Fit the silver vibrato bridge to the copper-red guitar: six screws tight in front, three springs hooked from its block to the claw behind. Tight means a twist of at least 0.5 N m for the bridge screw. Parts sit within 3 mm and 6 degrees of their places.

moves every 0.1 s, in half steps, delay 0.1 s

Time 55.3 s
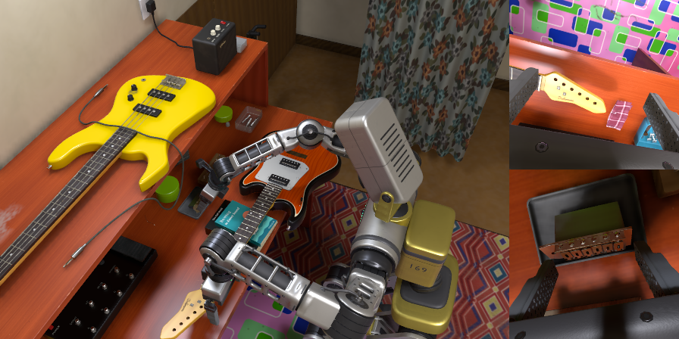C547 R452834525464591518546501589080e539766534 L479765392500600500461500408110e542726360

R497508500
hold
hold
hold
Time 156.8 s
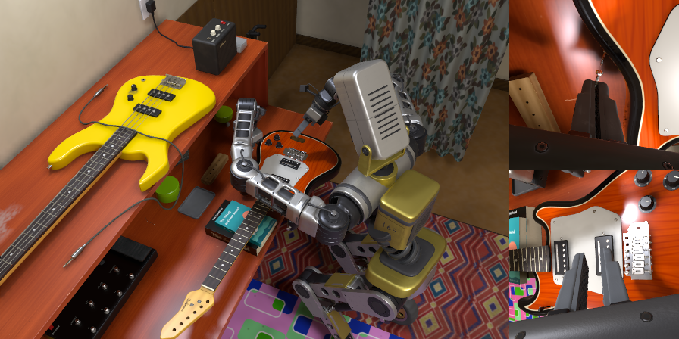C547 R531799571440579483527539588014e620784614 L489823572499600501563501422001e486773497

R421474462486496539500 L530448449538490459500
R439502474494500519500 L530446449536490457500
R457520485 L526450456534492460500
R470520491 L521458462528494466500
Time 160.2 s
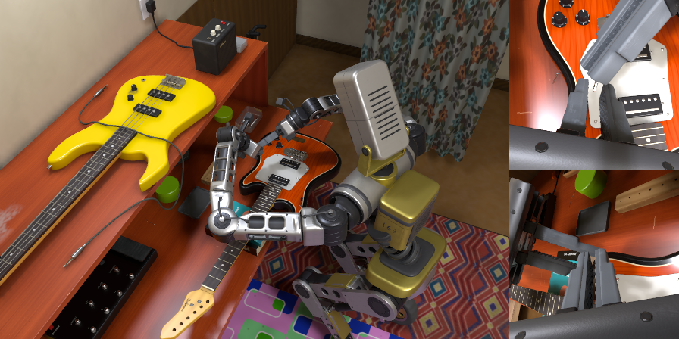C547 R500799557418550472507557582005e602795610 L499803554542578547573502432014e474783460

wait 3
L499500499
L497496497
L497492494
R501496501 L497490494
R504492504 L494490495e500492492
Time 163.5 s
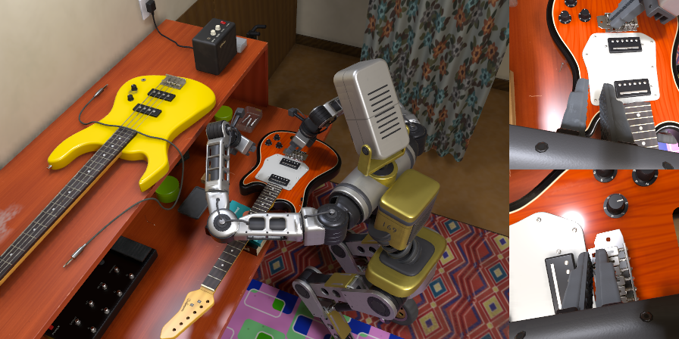C547 R526823574454588515544508590005e605785612 L493792547542578547573502432013e474778456

R500506500
hold
R501504499
R499504499
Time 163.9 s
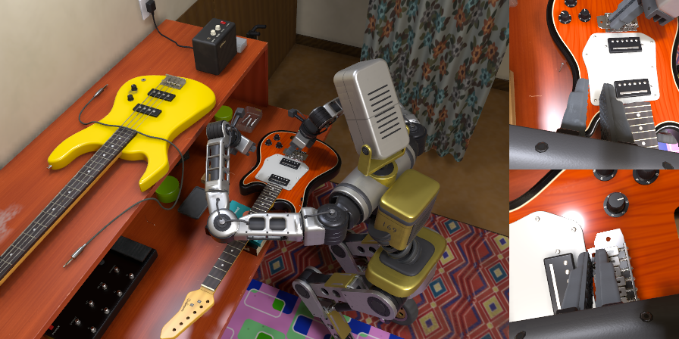C547 R526824574454588515544508590005e605786612 L493792547542578547573502432013e474778456

R499504499
R500504500
hold
L500500500
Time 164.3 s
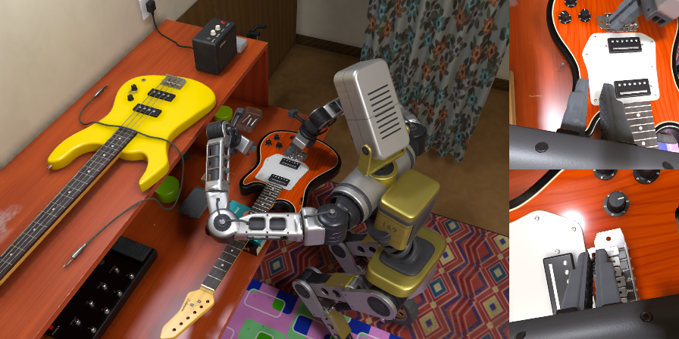C547 R526824574454588515544507590005e605786612 L493792547542578547573502432013e474778456

hold
hold
R500500500500500500500
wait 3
R500500500500500500510 L500500500501500499496
R500500500500500500509
hold
hold
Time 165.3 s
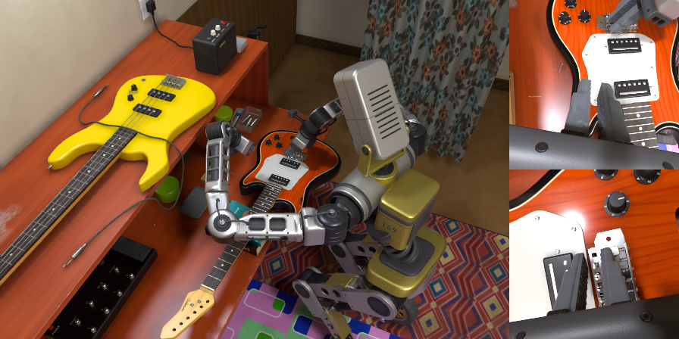C547 R526824574454588515543507590014e605786612 L493792547542577547573502432009e474778455

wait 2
L500508506496502504500
R500496500 L499526518491506513500
R500494500499500499500 L499550537483512525500
R500488500 L497574554475518536500
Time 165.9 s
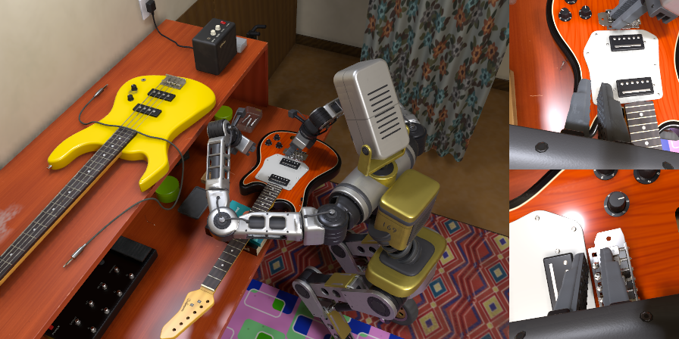C547 R526824574454588515544507590014e605786612 L493795549540581544572503430009e474778458

R501486501 L496584564471522544500
R501484501 L494582563469522542500
R507480501497500500500 L495578558469522540500
R520470502492496500500 L495574555468522535500
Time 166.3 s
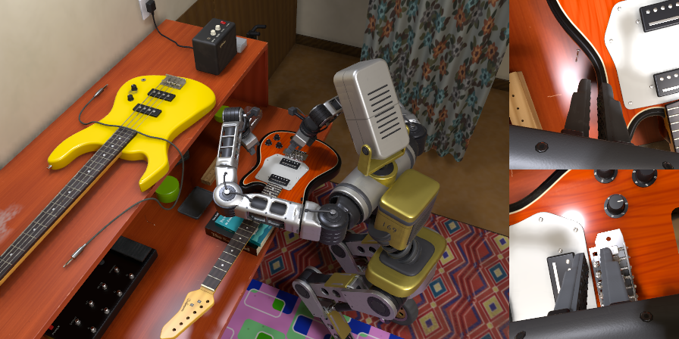C547 R526821574455588515544508590014e605784612 L492811562519596520559505419009e478775480

R534462504486492498500 L496568545473518529500
R538458505483492498500 L498554526487510518500
R538458503483492498500 L498548509
R538460503484492499500 L497548500
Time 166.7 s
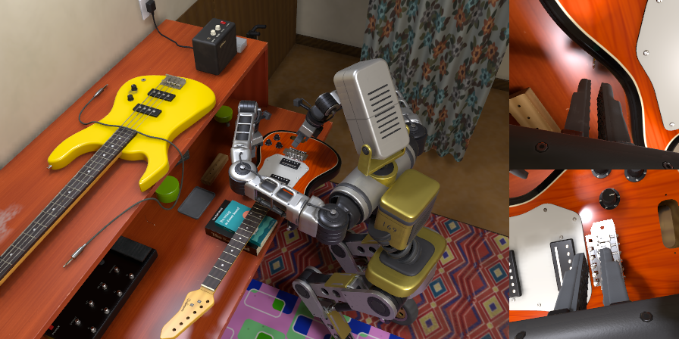C547 R531815575455589506541514590014e613782614 L491825571501600500547500412009e488776499

R537462504484492499500 L500544500
R531466504487494499500 L500536500
R523474502490496499500 L500524500500500500500
L500512500
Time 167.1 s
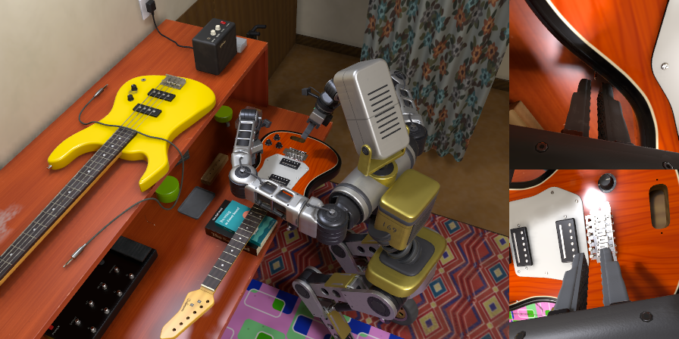C547 R540805575456589492535525590014e624780614 L491835571500600500547500412009e487780499

R503498500
hold
hold
L500510500500506500500
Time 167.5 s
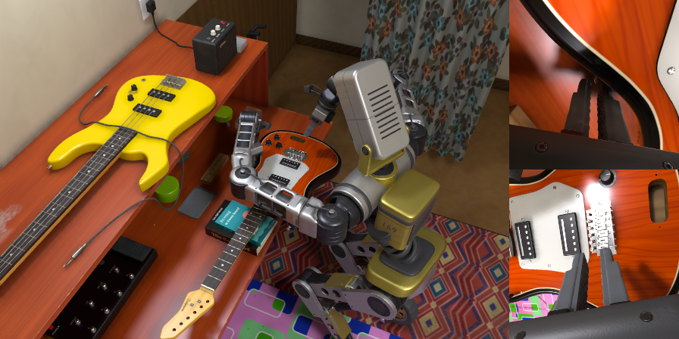C547 R542804575456589490534527590014e625779614 L491837571500600500547500412009e488781499

L500520500500510500500
L500524500500508500500
L500520500
L499514499
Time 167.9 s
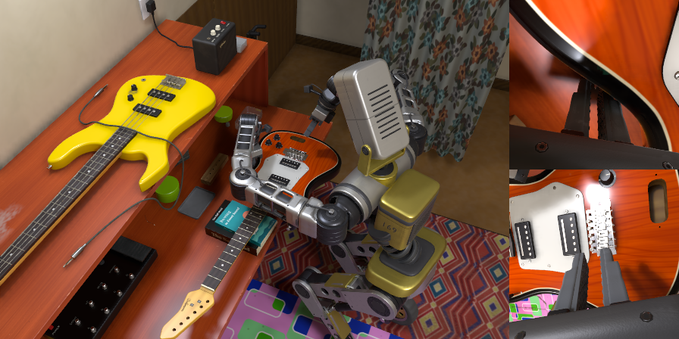C547 R542804575456589490534527590014e625779614 L491841571500600500542500409009e488783499

L500510500
L499506501
hold
hold
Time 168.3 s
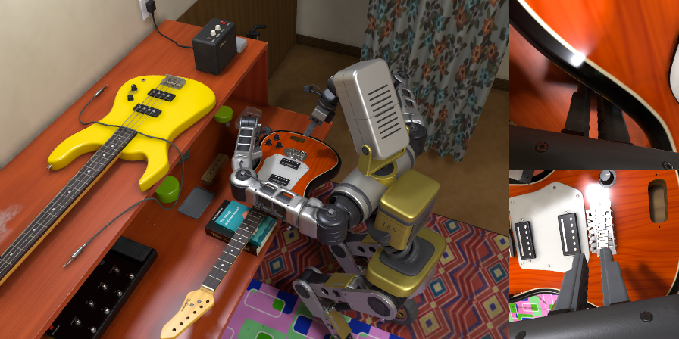C547 R542804575456589490534527590014e625779614 L491842571500600500542500409009e488784499

L500502500
hold
hold
L500502500500500500491
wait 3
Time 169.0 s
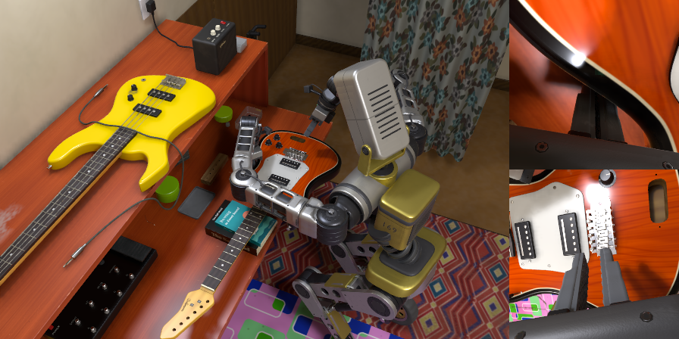C547 R542804575456589490534527590014e625779614 L491842571500600500542500409001e488784499

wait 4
L500500500
L500496500
L499484499
L497468497
L496456496
L496448496
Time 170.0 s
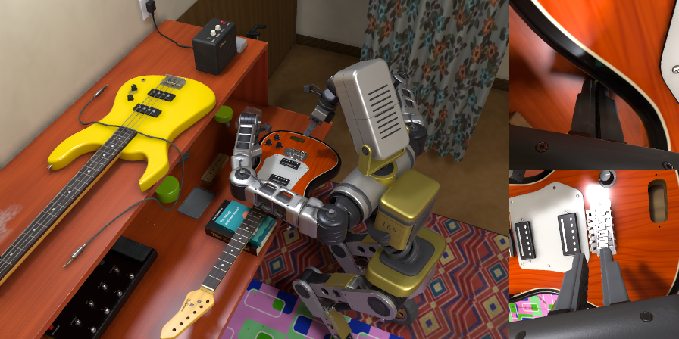C547 R542804575456589490534527590014e625779614 L490838571500600500542500409001e487782499

R488496495497500506500 L496444496
R467486486491498519500 L494444495
R438476473486498536500 L501446487508494491500
R413464461481498550500 L515448475522482476500
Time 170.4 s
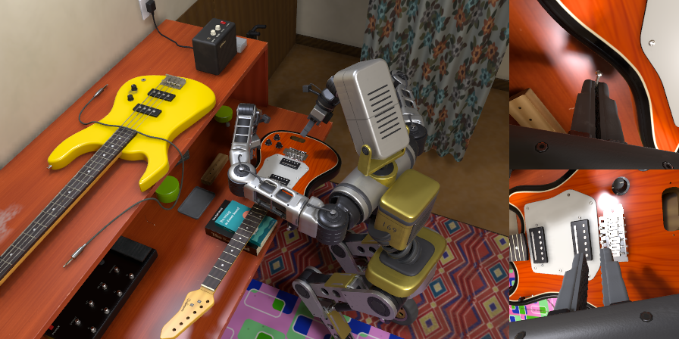C547 R537802573448584485531535589014e625780614 L489826570501600501543501410001e487776498

R400458452477496560500 L523450464531474466500
R400456452476496562500 L525450461532474462500
R415470460481496548500 L525448461529474459500
R434498472491498524500e457526493 L525446461529474456500
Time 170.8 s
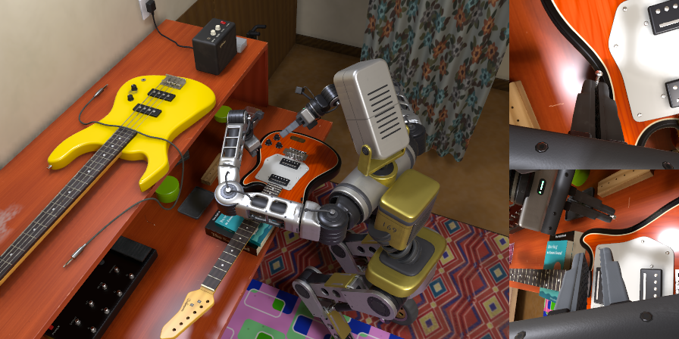C547 R516793563420552472509557581014e620788614 L494814562522594525559508420001e478777480

R454516482 L523450464527478459500
R468516487 L520460469520484464500
R480512492 L513472482512490475500
L504488493505494488500
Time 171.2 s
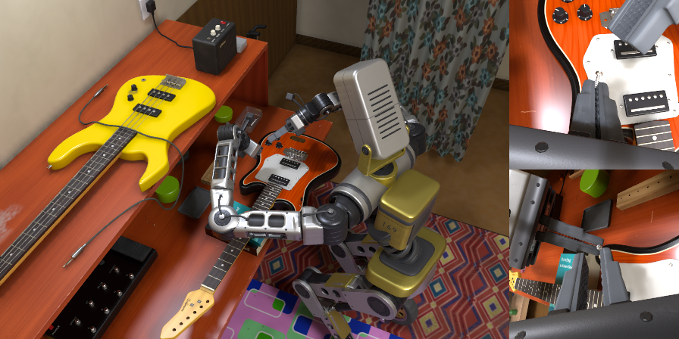C547 R507795560417547471505559580014e611793612 L498804555541579546572502431001e474783462

L501498499
hold
hold
hold
R493502499494500503500
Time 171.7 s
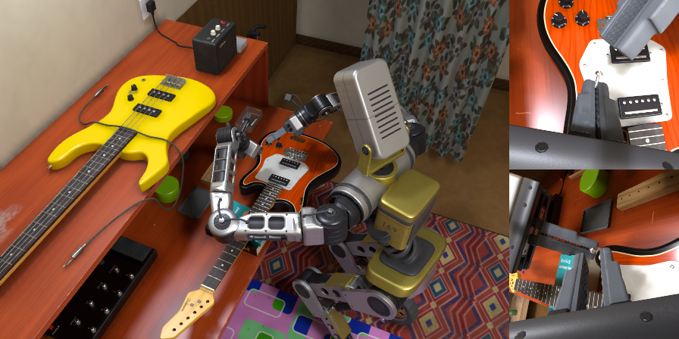C547 R506796559416547471505560580014e610793612 L499803554542577547573501432001e474784460

R484504496490500507500
R477508492
R476510491
R480508492
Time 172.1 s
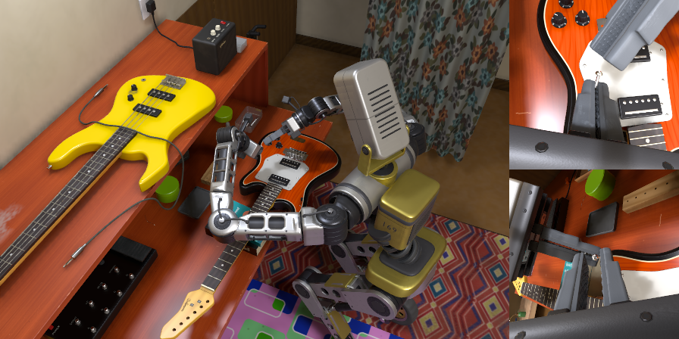C547 R503797559415543469503563578014e609796611 L499804554542577547573501432001e474784460

R486508495
R490506496
R494504497
hold
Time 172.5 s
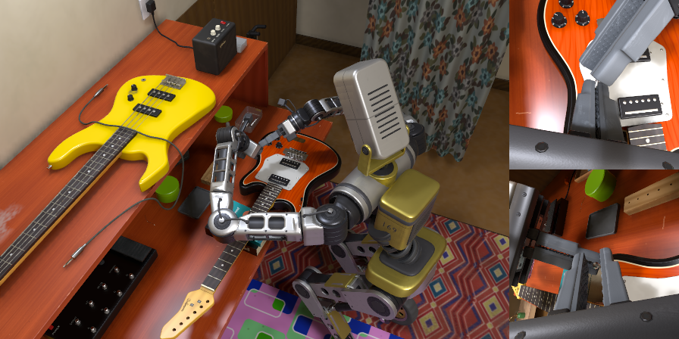C547 R500798557415543469503563578014e605797610 L499804554542577547573501432001e474784460

R500500500
hold
hold
R500500500500500500486
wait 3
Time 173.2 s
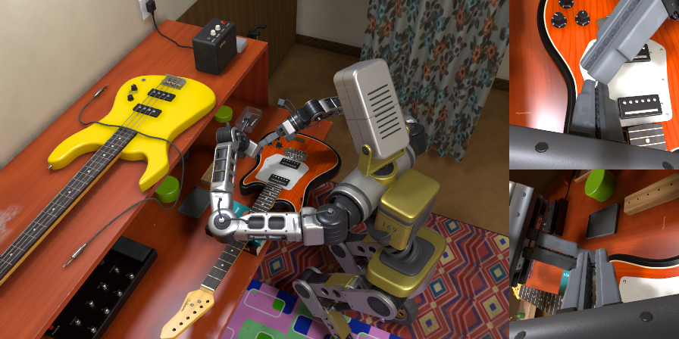C547 R499799557415543469503563578005e605797610 L499804554542577547573501432001e474784460

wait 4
L500500500500500500512
hold
hold
hold
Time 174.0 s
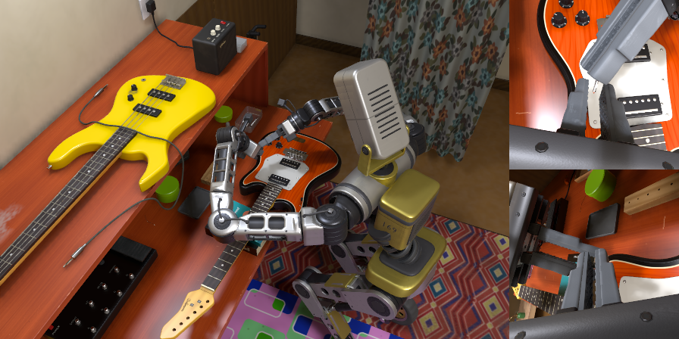C547 R499799557415543469503563578005e605797610 L499804554542577547573501432013e474784460

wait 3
L499498499
L497496497
L496492496
R501496501 L494490495
R506492505 L494490495
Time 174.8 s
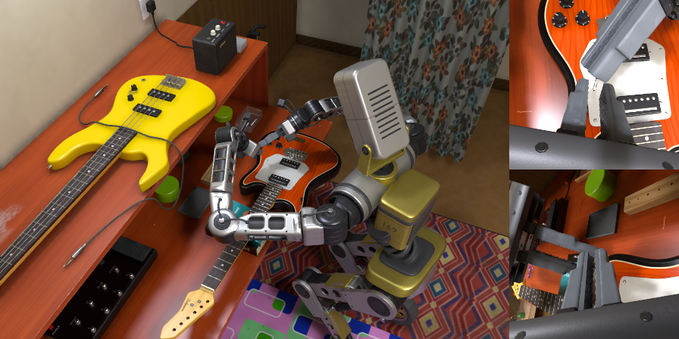C547 R499799557415543469503563578005e605797610 L498803554542577547573501432013e474783460

R513496512504502496500 L494490492
R522506523512506487500 L493486490
R534522531522510474500 L491482489
R544538538531514460500 L488480489
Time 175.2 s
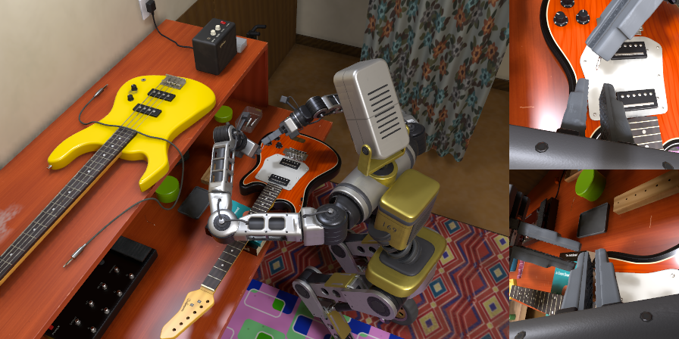C547 R502798560416547472507560580005e607794611 L497800552542577547573501432013e474782459

R550546540536518452500 L487476485
R551548542538518450500 L484470482
R550548540535516450500 L485472484
R550548538532514453500 L490480488
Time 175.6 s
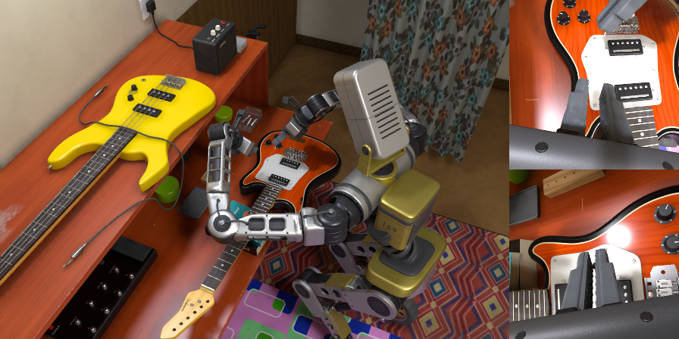C547 R514809570438578501535527590005e604785612 L494794549542577547573501432013e474780457

R544544529524510465500 L494490495
R532540516512506484500
R520536505 L500500500
R513530501
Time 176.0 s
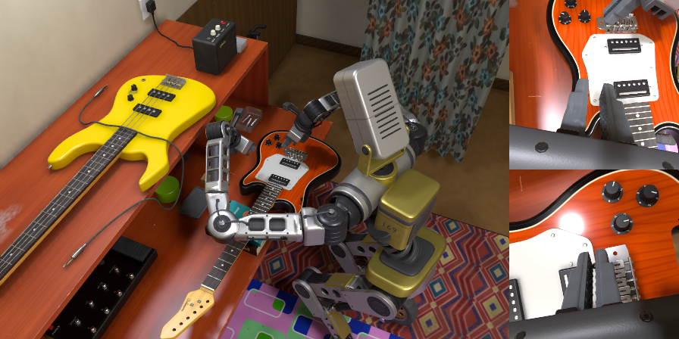C547 R522818575456588516544506589005e601781611 L493792547542577547573501432013e474779456

R507518501
hold
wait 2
R501502499
R501504499
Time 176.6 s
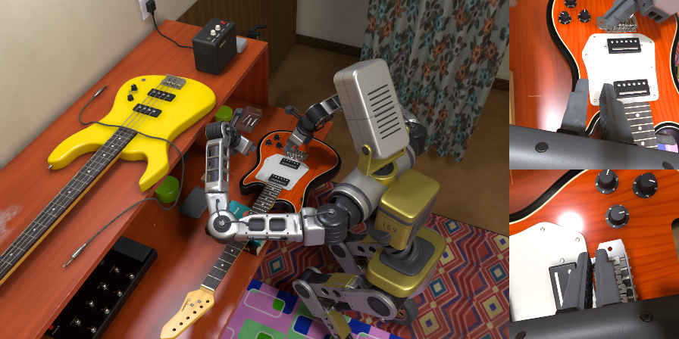C547 R523821575455588516544506589005e603784612 L492792547542577547573501432013e474779456

R500506500
R500506500
R500506500
R500506500
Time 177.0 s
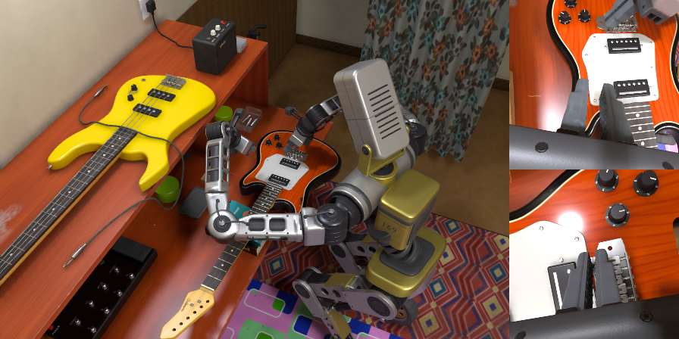C547 R524822575455588516544506589005e603784612 L492792547542577547573501432013e474779456

R500504500
R500504500499500499500
R500506500
R499506499
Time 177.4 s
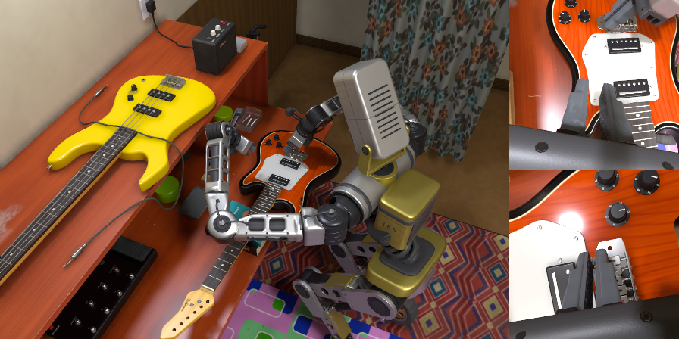C547 R524823575456588516544506589005e603785612 L492792547542577547573501432013e474779456

hold
R501504499
R501504499
R500504500
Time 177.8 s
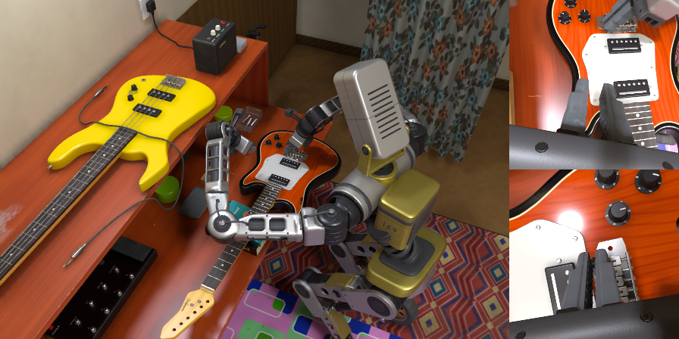C547 R523824575456588516544506589005e603785612 L492792547542577547573501432013e474779456

hold
hold
R501504499
hold
hold
R500500500500500500500
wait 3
R500500500500500500519 L502506486500492500526
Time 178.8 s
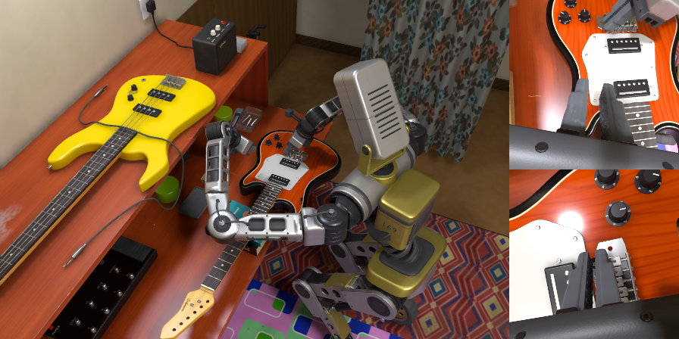C547 R523824575455588516544506589005e603785612 L492792547542577547573501432013e474779456

L506512470499482499500
L507516457497474497500
L506518452497470497500
R500496500 L506518449497468497500
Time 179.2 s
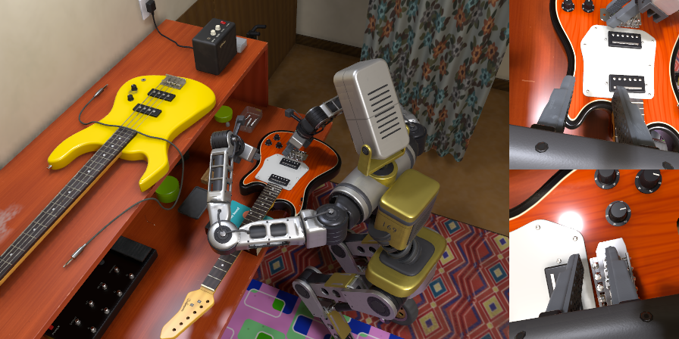C547 R523824575455588516544506589024e603785612 L494794542537578551581500441039e475780447

R500488500 L506518449497468494500
R501480501 L509518449498468493500
R507470507500502500500 L508520447500468494500
R528444526499512504500 L508520447500468494500
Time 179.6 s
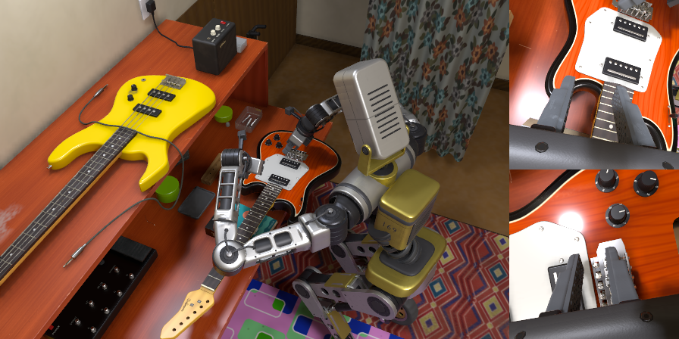C547 R524821575455588516544506589024e603784612 L495799529525577559594496466039e478781431

R546424548499522510500 L508518450500468494500
R547430546499522510500 L507514457501474496500
R534448534499516507500 L504512466501480496500
R516472518499508504500 L502508480501488496500
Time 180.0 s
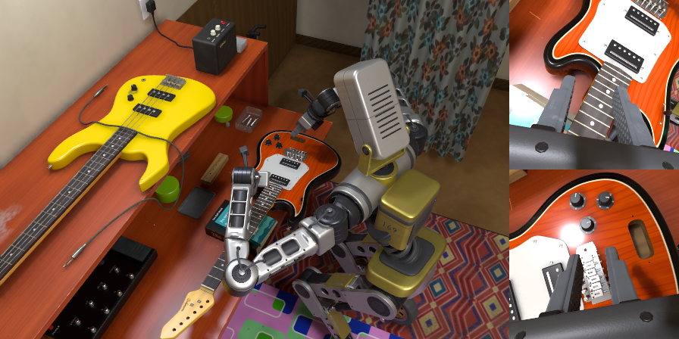C547 R532808583453586521554510583024e613779614 L497802520515576563599493485039e486780416

hold
hold
L500500500
hold
B494500500
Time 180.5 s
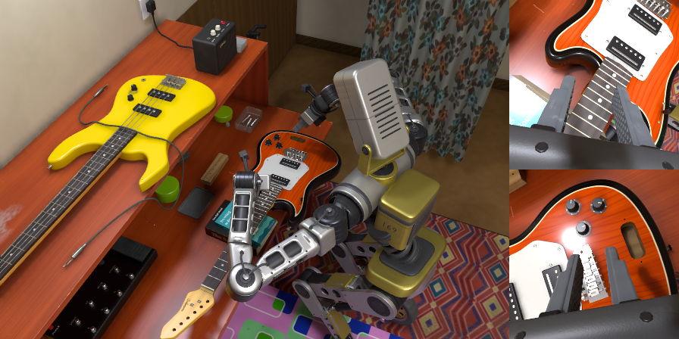C547 R534805585452585522557512581024e616777614 L497803517513575564599491491039e489779412

B483500500
B471500500
B461500500
B452500500
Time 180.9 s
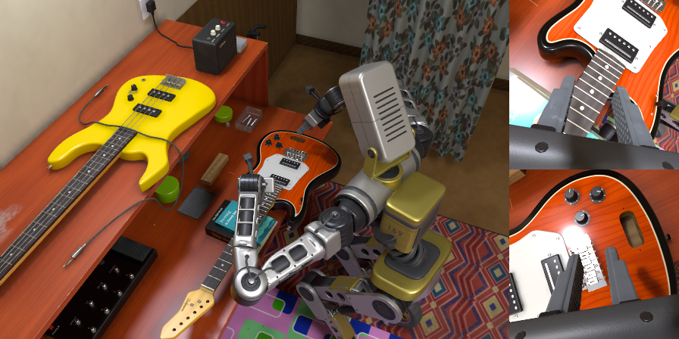C547 R539805581452585522557511581024e621777610 L502803513513575564599491491039e494779408

B444500500
B439500500
B436500500
B435500500
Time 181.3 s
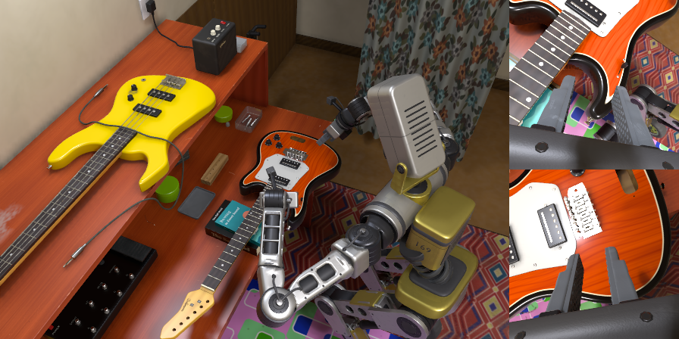C547 R556805565452585522557511581024e639777594 L520803497513575564599491490039e511779392

B437500500
B441500500
B446500500
B453500500
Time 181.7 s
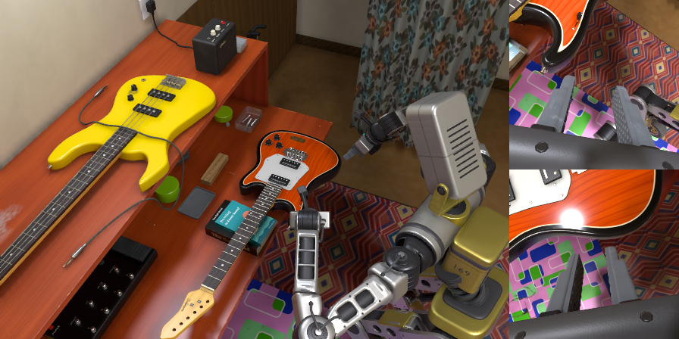C547 R577805547452585522557511581024e660777576 L541803479513575564599491491039e532779374

B463500500
B474500500
B485500500
B495500502
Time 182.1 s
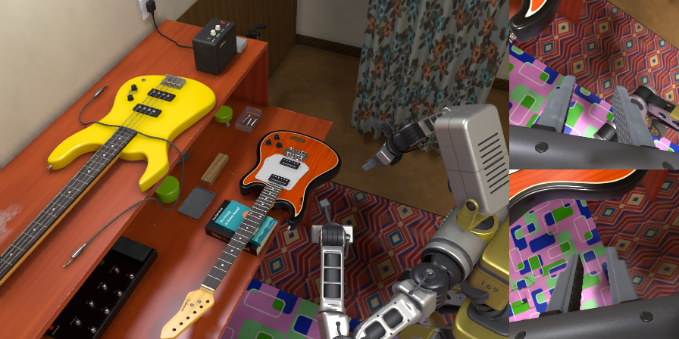C547 R590805535452585522557511581024e673777565 L554803468513575564599491491039e545779362

B502500507
B505500517
B506500528
B508500538
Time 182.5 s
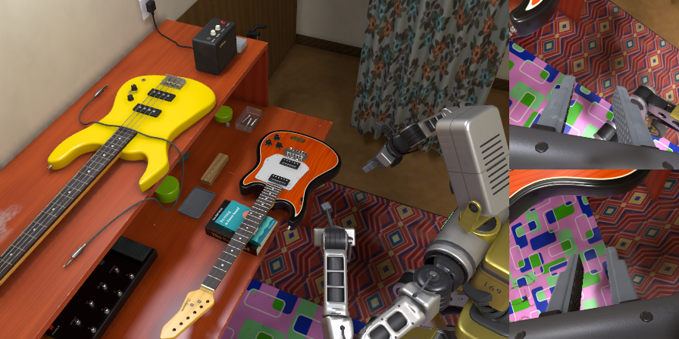C547 R588805534451585521555512583024e670777565 L553803465511575565599491493039e547779360

L499500499 B510501546
B512501554
R499500499 B514501561
R499500499 B515501567
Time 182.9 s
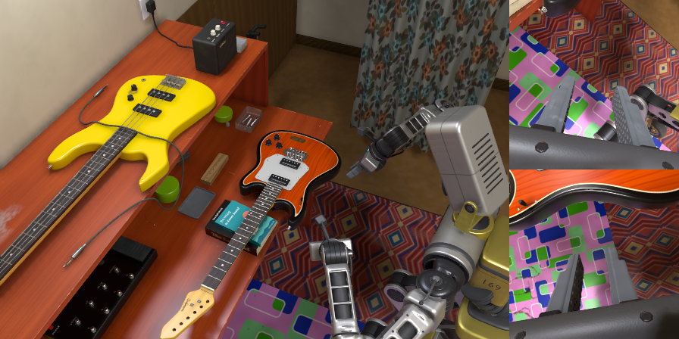C547 R572805527449585514543511589024e649777569 L547803454503575566599491507039e556779349

B516501572
L501500499 B517501576
B518501579
L500500500500498500500 B518501580
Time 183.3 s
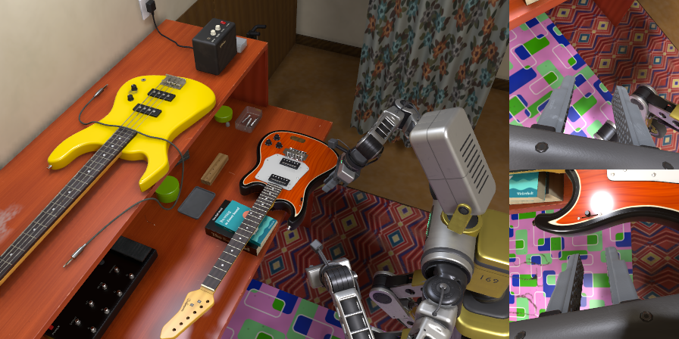C547 R549805511447585502523511597024e615777569 L541803435488575565596491528039e572779334

B518501579
B517502577
B517502574
B516501570
